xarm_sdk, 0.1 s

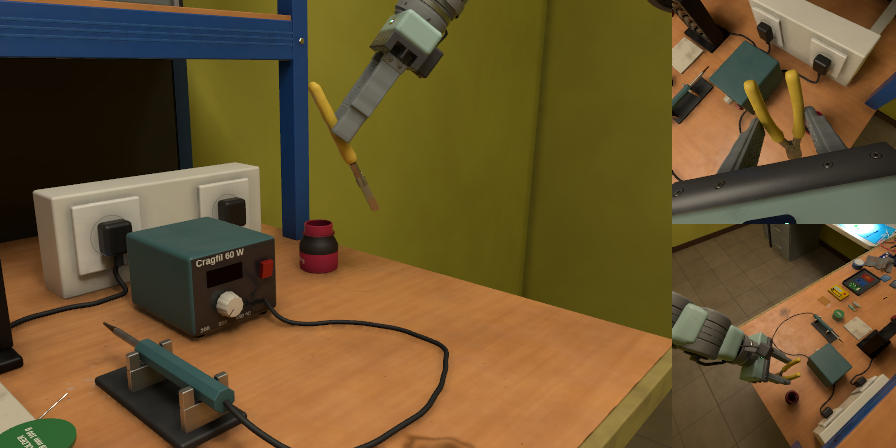R 218 -475 199, 44 -39 -81, -65 -76 1, 53. Base. Camera 740 18 269, -70 -67 -26, -69 72 0
arm.set_servo_cartesian([218.4, -475.3, 198.9, 179.1, -36.0, -40.2])
arm.set_gripper_position(411)
base.move(0.0, 0.0, 0.0)

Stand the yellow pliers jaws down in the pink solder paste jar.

arm.set_servo_cartesian([220.2, -485.0, 199.7, 179.0, -37.0, -40.2])
arm.set_gripper_position(335)
base.move(-0.2, -0.1, 0.0)
